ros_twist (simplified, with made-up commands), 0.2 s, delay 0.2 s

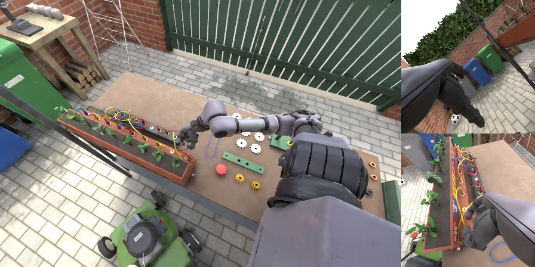R 379 -287 155, -10 66 -75, 86 -33 -40, 5, tips 15 32 108, 22 61 109, 5 43 74, -11 40 66, -27 38 59. L 416 322 138, 55 1 -83, -82 16 -54, 96, tips 15 12 123, 26 -105 124, 5 -106 125, -16 -106 122, -40 -102 103. Base. Head -63 60. Camera 190 -59 782, 23 -44 -87, -89 -45 0

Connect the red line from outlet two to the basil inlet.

right_twist: {linear: {x: -0.006, y: 0.016, z: -0.091}, angular: {x: -0.07, y: 0.42, z: -0.20}}
right_gripper: {position: 0.005}
right_thumb: {thumb_x: 0.000, thumb_y: 0.000, thumb_z: 0.000}
right_index: {index_x: 0.000, index_y: 0.000, index_z: 0.000}
right_middle: {middle_x: 0.000, middle_y: 0.000, middle_z: 0.000}
right_ring: {ring_x: 0.000, ring_y: 0.000, ring_z: 0.000}
right_little: {little_x: 0.000, little_y: 0.000, little_z: 0.000}
left_twist: {linear: {x: 0.000, y: 0.000, z: 0.000}, angular: {x: 0.00, y: 0.00, z: 0.00}}
left_gripper: {position: 0.096}
left_thumb: {thumb_x: 0.000, thumb_y: 0.000, thumb_z: 0.000}
left_index: {index_x: 0.000, index_y: 0.000, index_z: 0.000}
left_middle: {middle_x: 0.000, middle_y: 0.000, middle_z: 0.000}
left_ring: {ring_x: 0.000, ring_y: 0.000, ring_z: 0.000}
left_little: {little_x: 0.000, little_y: 0.000, little_z: 0.000}
cmd_vel: {linear: {x: 0.000, y: 0.000}, angular: {z: 0.00}}
head: {pan: 0.00, tilt: 0.00}
